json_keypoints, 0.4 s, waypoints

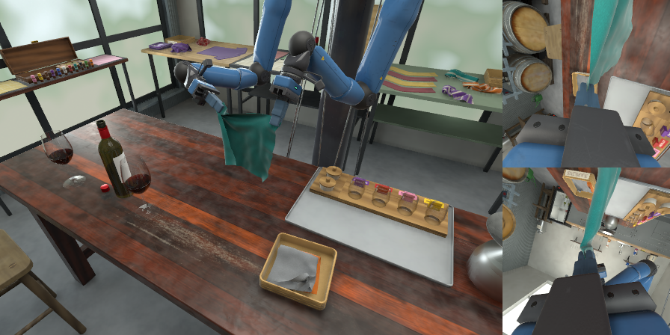R 498 -177 339, 20 93 -31, -87 2 -50, 2. L 494 36 348, 54 -1 -84, -84 -1 -54, 2. Base. Camera 1130 426 724, -64 -49 -59, -60 80 -1
{"right": {"points": [474.4, -288.7, 376.2, 507.7, -177.4, 344.1, 488.7, -177.1, 333.1]}, "left": {"points": [429.9, 37.0, 449.3, 484.8, 36.2, 342.0, 503.4, 36.3, 353.8]}, "base": [0.0, 0.0, 0.000]}

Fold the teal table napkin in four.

{"right": {"points": [487.6, -297.5, 353.2, 510.1, -179.9, 338.3, 488.1, -179.5, 328.2]}, "left": {"points": [434.6, 38.6, 452.3, 483.6, 37.7, 342.1, 505.6, 37.9, 354.8]}, "base": [0.0, -0.1, 0.000]}
